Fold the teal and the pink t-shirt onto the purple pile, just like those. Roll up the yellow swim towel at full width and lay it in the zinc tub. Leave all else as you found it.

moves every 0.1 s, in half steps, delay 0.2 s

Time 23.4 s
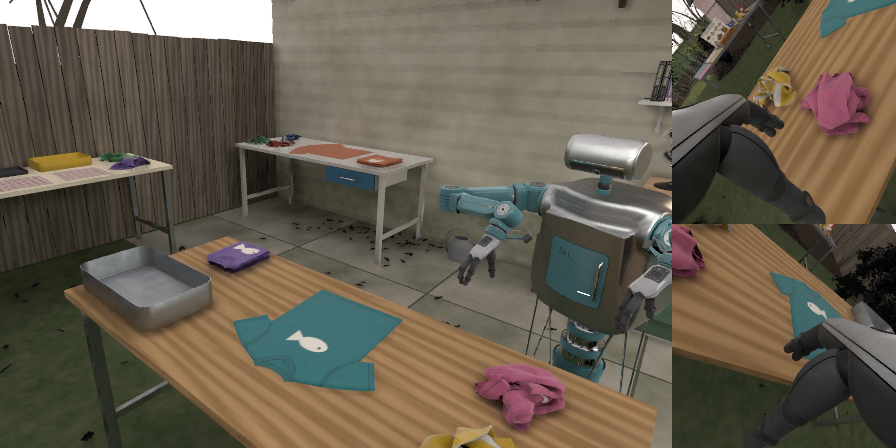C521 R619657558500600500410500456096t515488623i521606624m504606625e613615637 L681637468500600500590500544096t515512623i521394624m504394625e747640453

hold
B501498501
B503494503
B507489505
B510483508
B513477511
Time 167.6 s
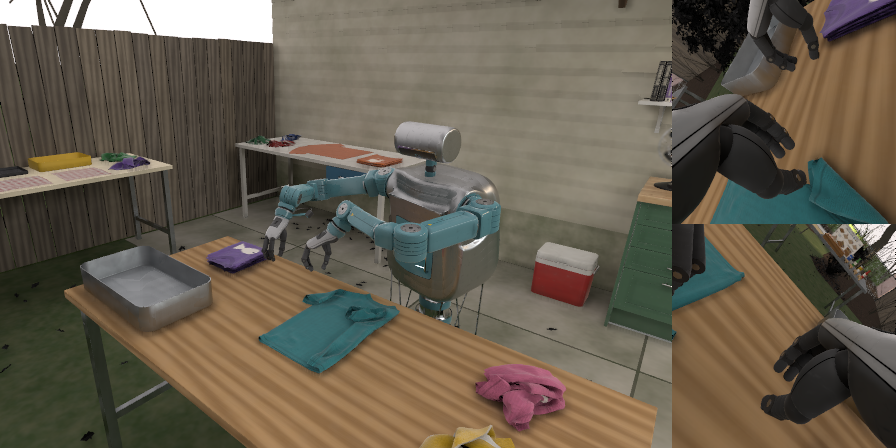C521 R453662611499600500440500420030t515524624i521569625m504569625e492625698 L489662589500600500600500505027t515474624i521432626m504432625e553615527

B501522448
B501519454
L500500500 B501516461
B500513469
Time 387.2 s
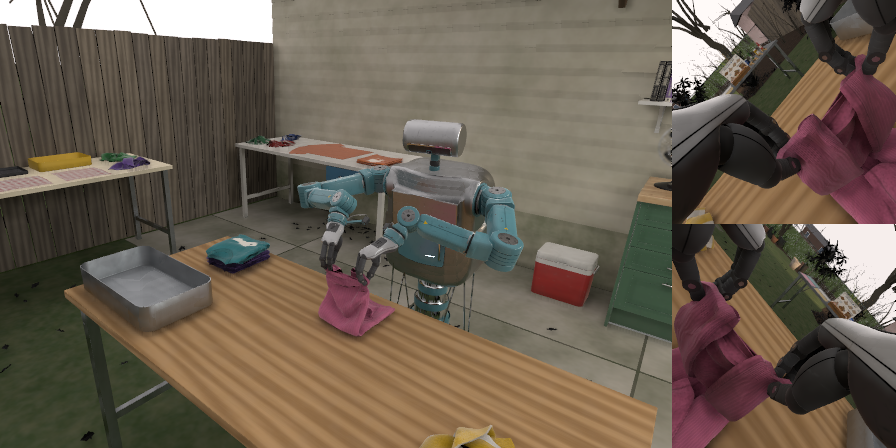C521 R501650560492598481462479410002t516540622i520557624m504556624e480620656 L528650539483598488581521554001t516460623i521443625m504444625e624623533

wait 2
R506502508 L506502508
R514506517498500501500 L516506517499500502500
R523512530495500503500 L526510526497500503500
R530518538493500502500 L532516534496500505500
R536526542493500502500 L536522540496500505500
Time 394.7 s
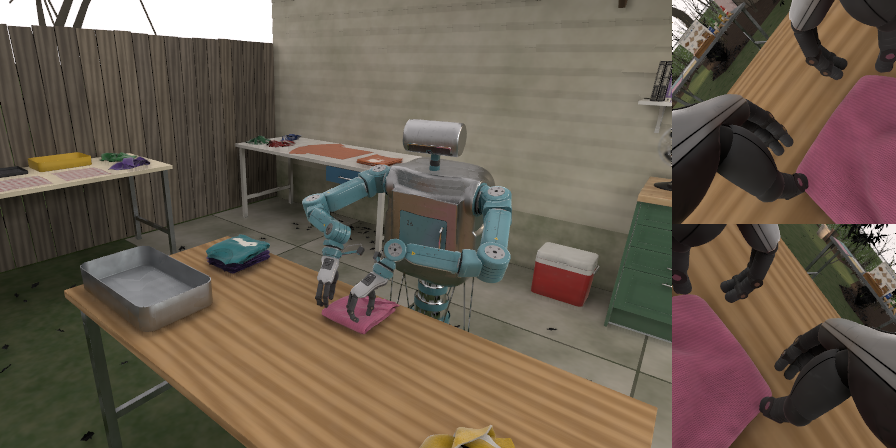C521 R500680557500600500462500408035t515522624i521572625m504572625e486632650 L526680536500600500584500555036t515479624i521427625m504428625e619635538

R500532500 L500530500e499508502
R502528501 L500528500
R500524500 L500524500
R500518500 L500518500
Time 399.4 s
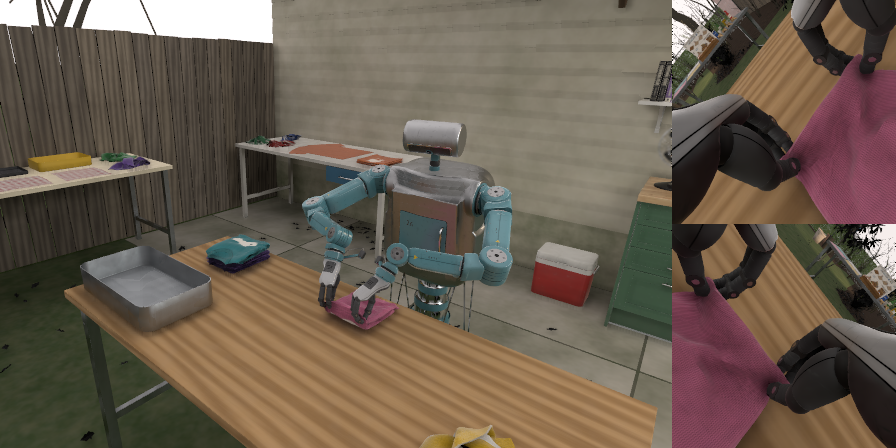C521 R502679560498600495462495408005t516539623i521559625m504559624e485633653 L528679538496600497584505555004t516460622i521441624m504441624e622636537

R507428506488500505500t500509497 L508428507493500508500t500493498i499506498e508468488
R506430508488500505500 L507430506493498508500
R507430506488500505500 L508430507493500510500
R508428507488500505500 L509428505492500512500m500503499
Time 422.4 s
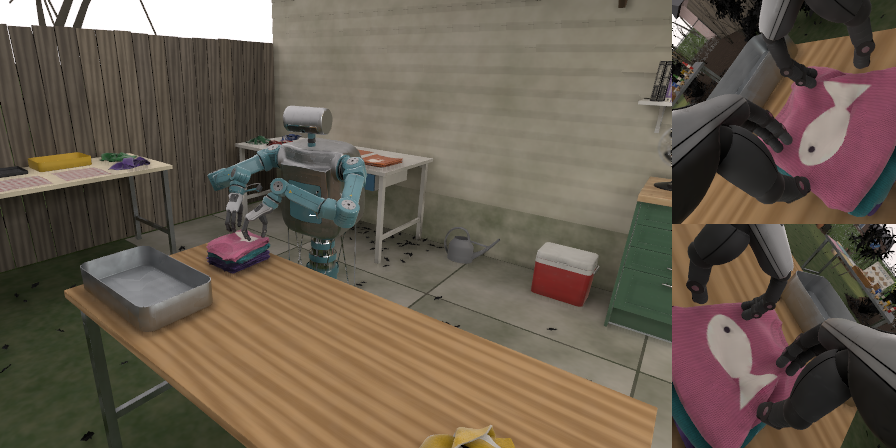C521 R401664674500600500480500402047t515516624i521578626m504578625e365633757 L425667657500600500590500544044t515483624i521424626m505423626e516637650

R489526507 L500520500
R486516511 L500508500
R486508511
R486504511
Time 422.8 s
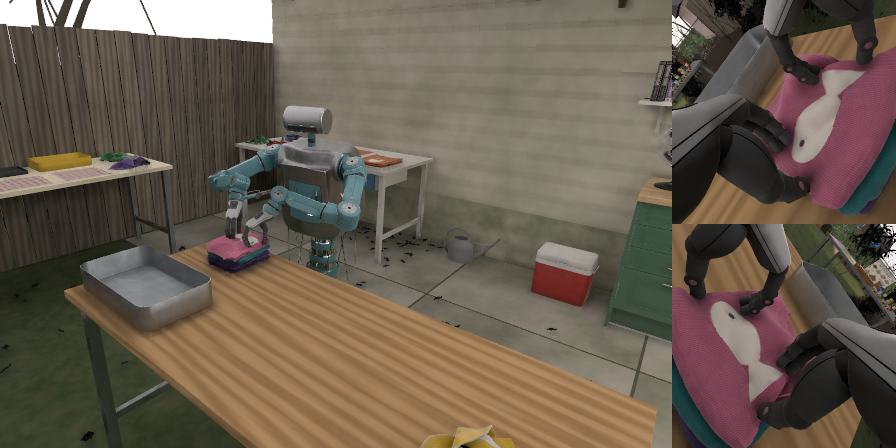C521 R399670676500600500480500402047t515516624i521578626m504578625e365636760 L425672656500600500590500544044t515482624i521424626m505423626e517639651

hold
hold
R500500500
hold
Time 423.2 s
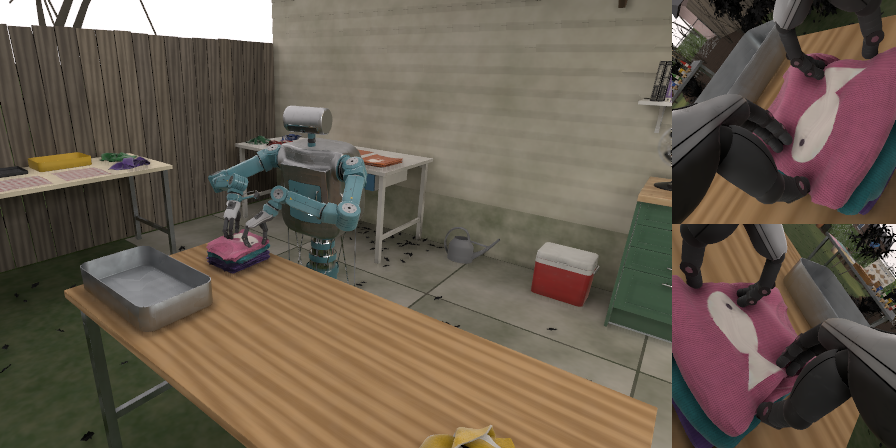C521 R397670677500600500480500402047t515516624i521578626m504578625e364636762 L425672656500600500590500544044t515482624i521424626m505423626e517639651

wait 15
R500490500 L500490500
R499476502 L502478501
R497460503 L504462501
R494448505 L506450500
R493444508500502500500 L509442497
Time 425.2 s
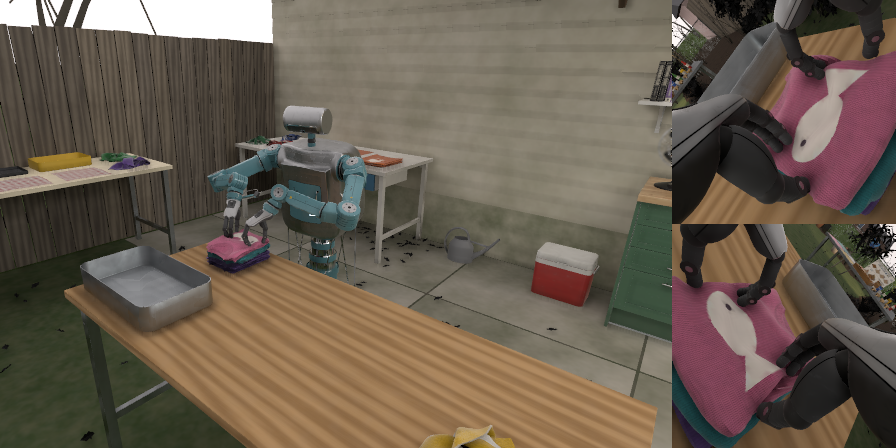C521 R397667677500600500480500402047t515516624i521578626m504578625e364634762 L425669657500600500590500544044t515482624i521424626m505423626e516637650

R492444514498502499500 L516442496498498501500
R487446523496504501500 L526444497497494503500
R482446532493508502500t500501500i500499500 L535444496496490505500
R482450540493512502500m500499500 L545446495496486507500
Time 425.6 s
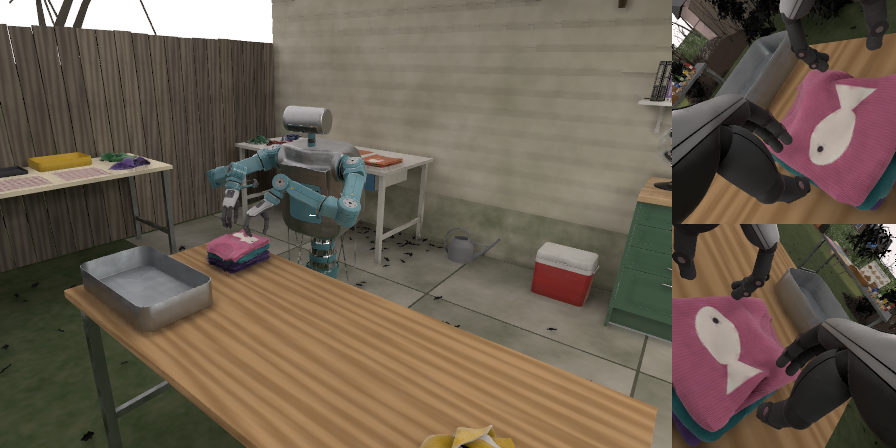C521 R396656680500600499479499402047t515516624i521578626m504578625e361629763 L428657656499600499589501545044t515483624i521424626m505423626e517632648

R478454546491514503500 L552452494495484509500
R478462548489514503500t500504500i500497500m500498500e480480546 L552460494495482509500
R480472546491514503500t500500501i500499500m500499500 L547468495493484508500e543482496
R483480537493512502500t500501500 L539478495494486507500
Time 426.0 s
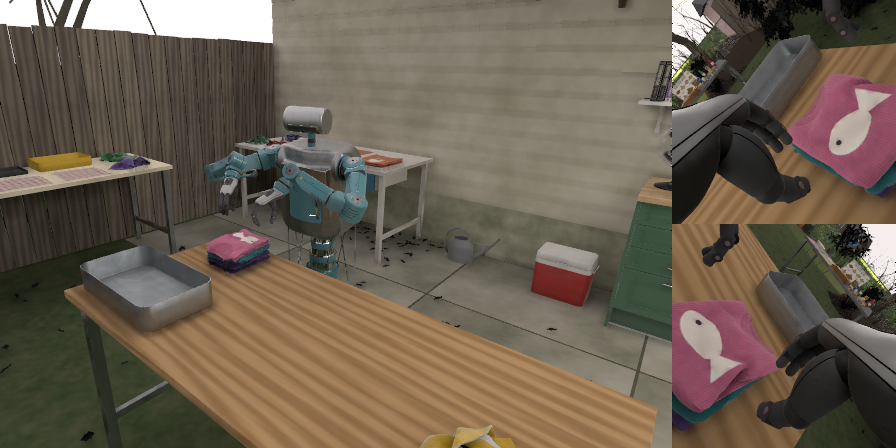C521 R391645688497600492470491405046t515516624i521577626m504577625e357625771 L437646655493600496584508554044t515483624i521424626m505423626e525629646

R488486526495508503500 L528484496496490505500
R494496513498504501500 L515494498
R497500503
hold
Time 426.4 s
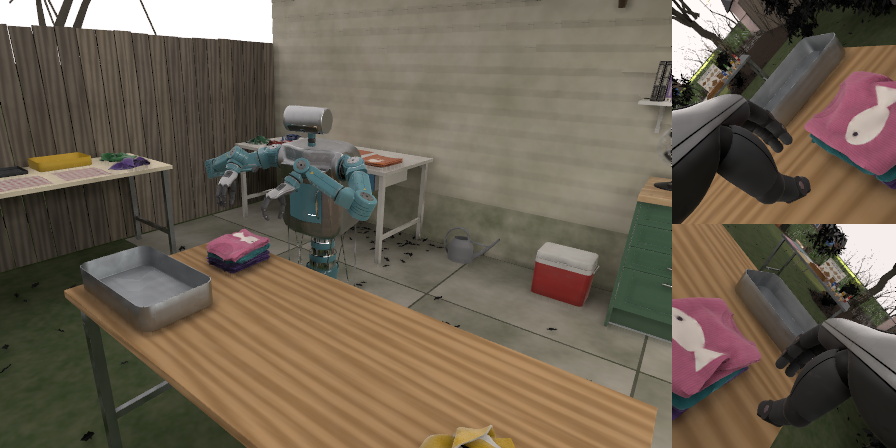C521 R388641695495599487463486408043t515518624i521576626m504576625e356623777 L444641654489599491578514561044t515483624i521424626m505423626e531626646

hold
B500501500
B501504500
B502509500
B502513499
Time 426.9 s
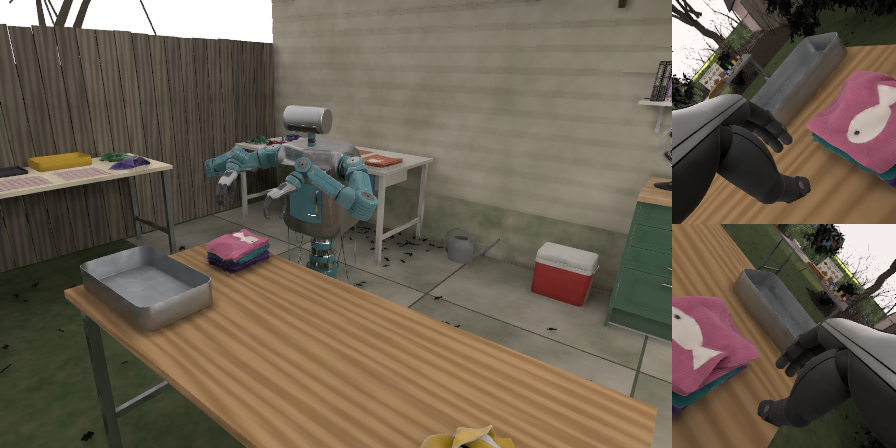C521 R388641695495599487463486408043t515518624i521576626m504576625e356623777 L445641654489599491578514561044t515483624i521424626m505423626e532626646

B503518499
B504522499
B505526499
B506530499
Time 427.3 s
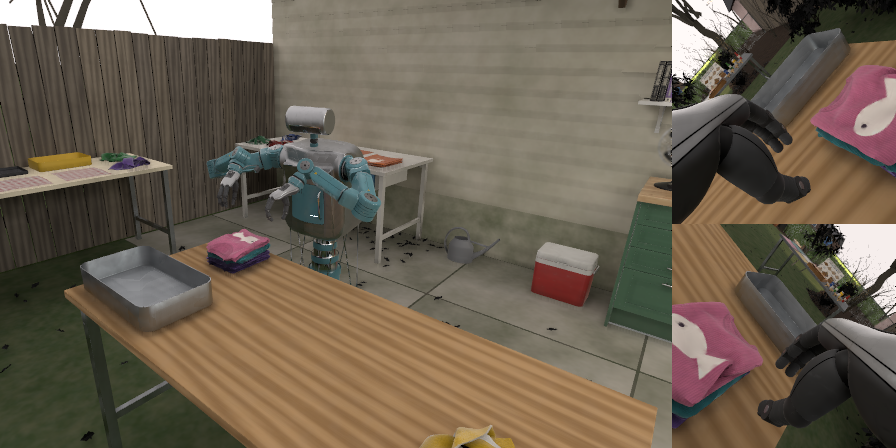C521 R393641691495599487463486408043t515518624i521576626m504576625e362623771 L449641649489599491578514561044t515483624i521424626m505423626e537626640

B506534499
B507538499
B508541499
B509545498
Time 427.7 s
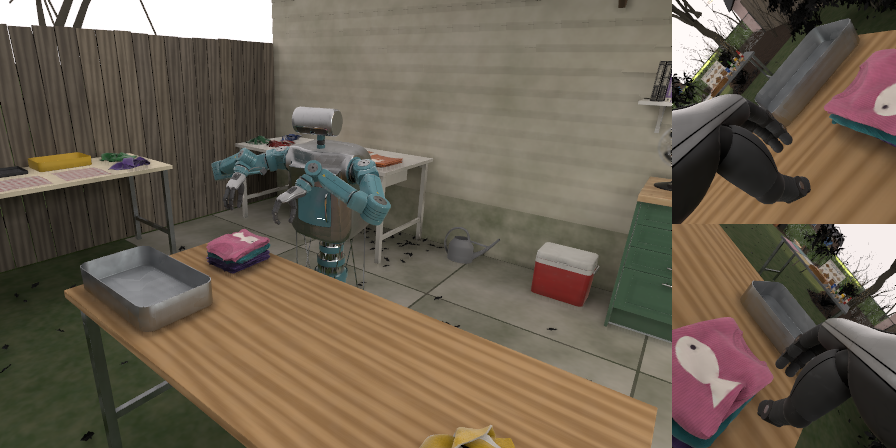C521 R402641680495599487463486408043t515518624i521576626m504576625e372623761 L458641639489599491578514561044t515483624i521424626m505423626e546626629

B509549498
B509552498
B510554498
B511557498
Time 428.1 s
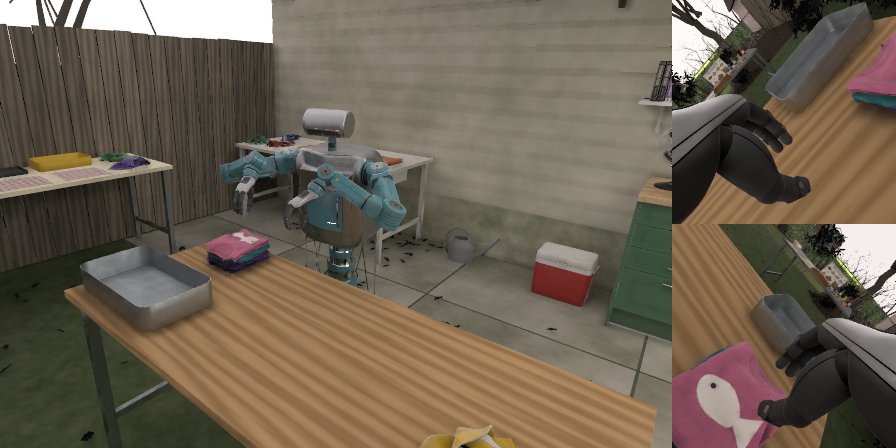C521 R416641665495599487462486408043t515518624i521576626m504576625e387623746 L472641624489599491579514560044t515483624i521424626m505423626e560626613

B512560498
B512563498
B512565497
B512567497
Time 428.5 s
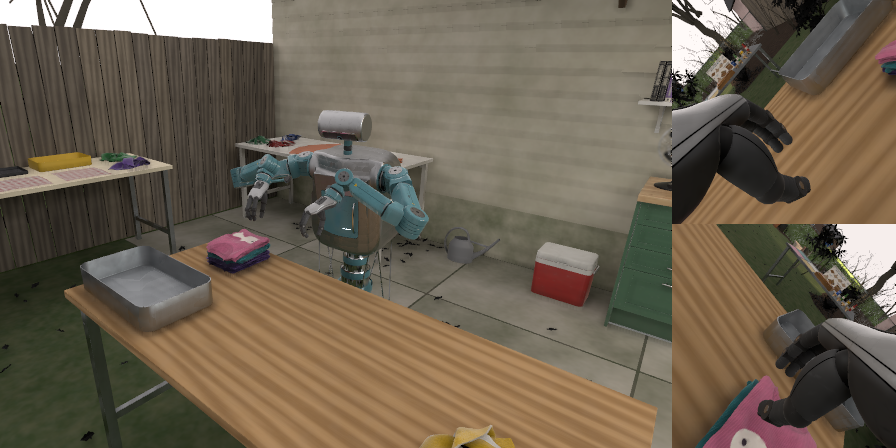C521 R433641647495599487462486409043t515518624i521576626m504576625e405623726 L489641604489599492579514560044t515483624i521424626m505423626e578626593

B513568497
B513569498
B513571498
B514572497
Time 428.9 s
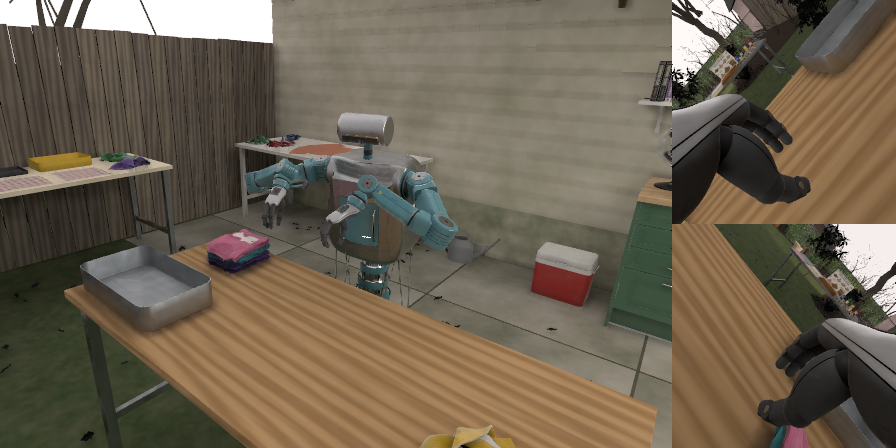C521 R453641625494599487461486409043t515518624i521576626m504576625e425623705 L508641582489599492580514559044t515483624i521424626m505423626e597626569

B514572497
B514573497
B513573497
B513572497
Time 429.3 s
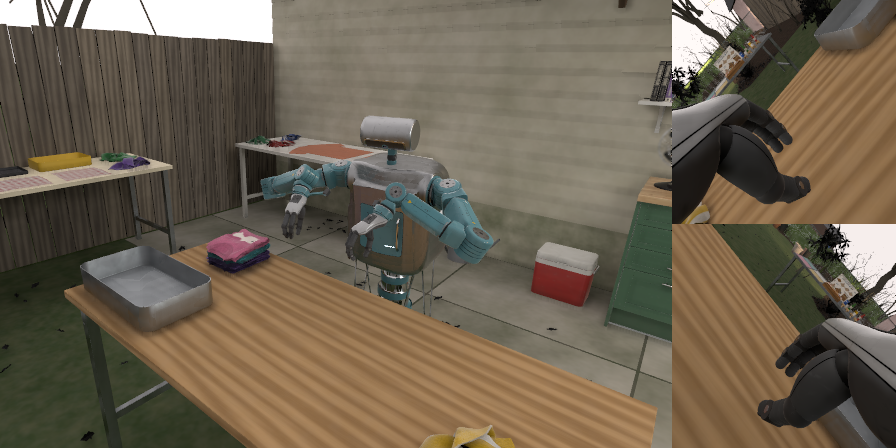C521 R473641601494599487460486409043t515518624i521576626m504576625e447623681 L529641558489599492580514558044t515483624i521424626m505423626e618626544

B514572498
B514571498
B513570497
B513569497
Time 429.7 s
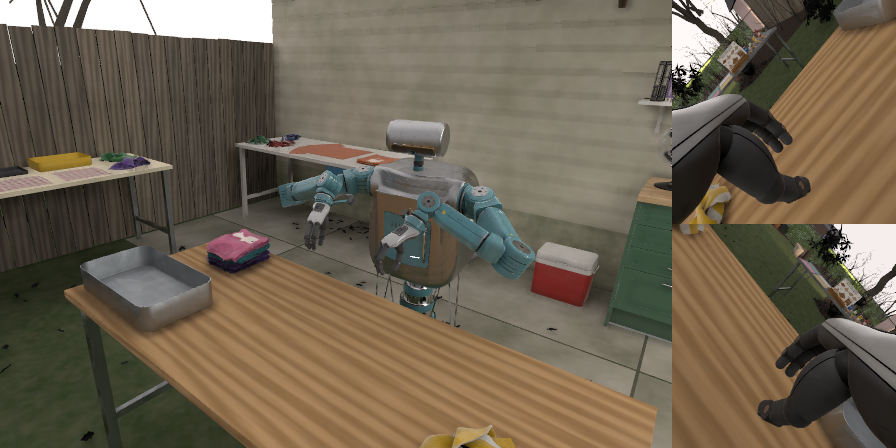C521 R494641577494599487459486410043t515518624i521576626m504576625e468623658 L549641534489599492581514558044t515483624i521424626m505423626e638626520

B513568498
B512566498
B512564497
B512561497
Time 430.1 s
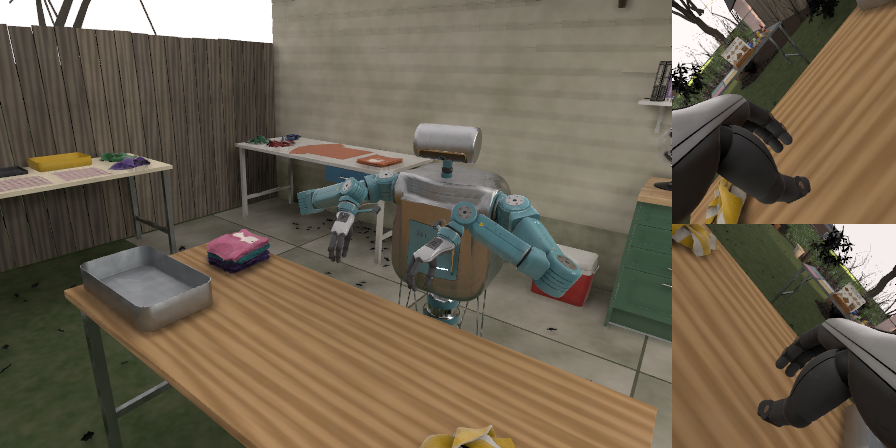C521 R514641555494599487459486410043t515518624i521576626m504576625e488623635 L569641510489599492581514557044t515483624i521424626m505423626e657626496

B511559498
B510556498
B510553498
B510550498
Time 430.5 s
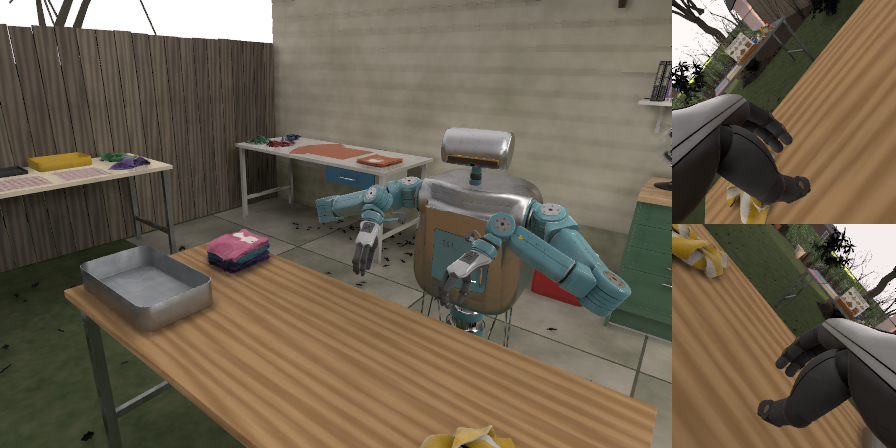C521 R531641534494599487458486410043t515518624i521576626m504576625e506623616 L585641490489599492581514556044t515483624i521424626m505423626e673626475

B509547499
B508544499
B507540498
B507536498
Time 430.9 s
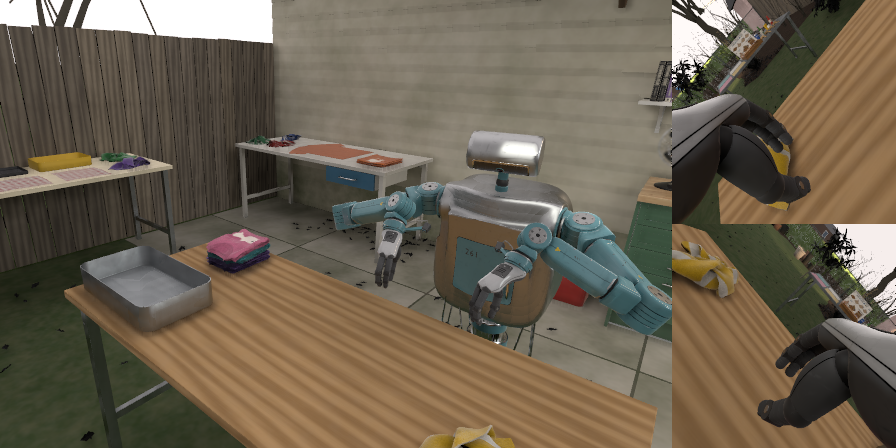C521 R545641518494599487458486411043t515518624i521576626m504576625e519623600 L599641473488599492582514556044t515483624i521424626m505423626e686626458

B506532499
B505528499
B504524499
B504520499
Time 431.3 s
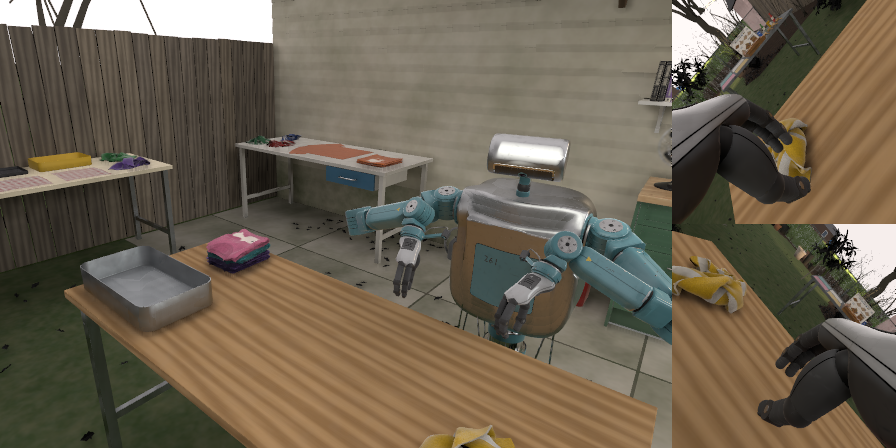C521 R555641506494599488457486411043t515518624i521576626m504576625e529623589 L608641461488599492582514556044t515483624i521424626m505423626e695626447

B503515500
B502511500
B501506500
hold
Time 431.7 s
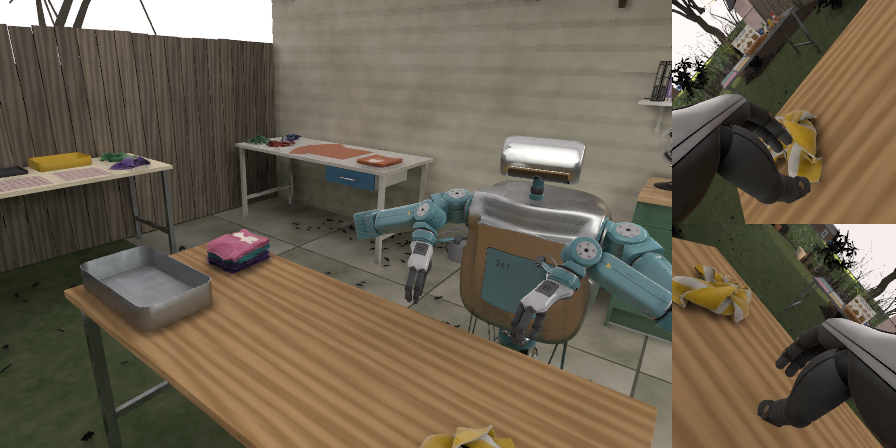C521 R560641500494599488457486411043t515518624i521576626m504576625e534623584 L613641455488599492582514555044t515483624i521424626m505423626e700626441

hold
hold
hold
R501500498m500499500 L502500499
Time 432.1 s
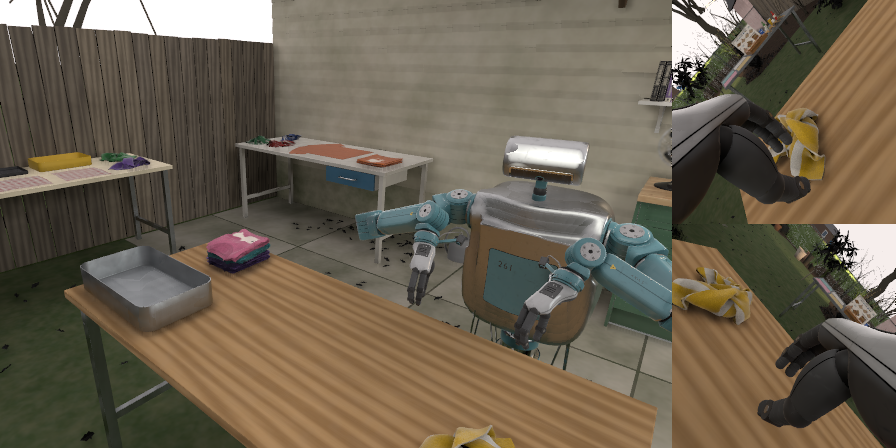C521 R560641499494599487457486411043t515518624i521576626m504576625e534623583 L614641454488599492582514555044t515483624i521424626m505423626e700626441

R503506488500496500500 L508500494
R509514478500492500500i500499500 L517500486500502500500m500501500
R516526461500486500500t500504500i500496500m500499500 L529500473500506500500
R520534447500482500500t500502500i500498500m500498500 L537500465500506500500
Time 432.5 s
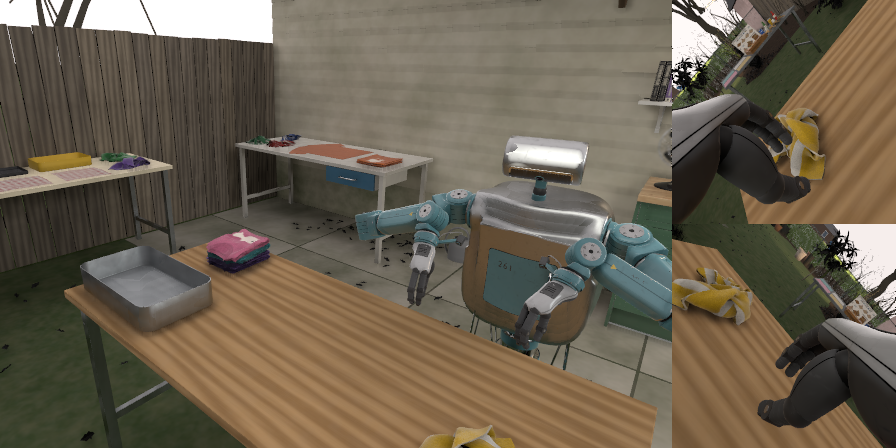C521 R561642498494599487459486410043t515518624i521576626m504576625e534624582 L615641453488599492582514555044t515483624i521424626m505423626e702626441

R523540438500478500500t500503500i500498500 L546500457500506500500
R526544433500474500500t500507499i500495499m500497499 L551500455500508500500t500499500
R527544431500474500500t500501500i500498500m500499500 L553500453500508500500
R525544428498474499500t500504499i500496499m500498499 L553500453500508500500
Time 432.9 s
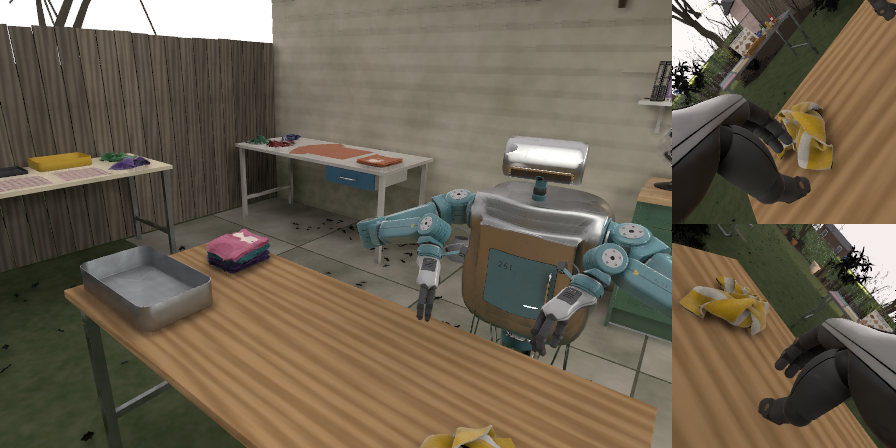C521 R565650486496599487472487405038t515521624i521573626m504574625e537629573 L623641446488599493585514551044t515483624i521424626m505424626e717625442

R525546430498474499500t500499500i500501500m500501500 L552500451500508500500
R526544433498476499500t500503500i500498500m500499500 L552500453500508500500i500501500
R525540438500478500500t500499501i500501501m500499501 L546500457500508500500
R520534446500480500500t500501500i500499500m500500501 L539500466500506500500
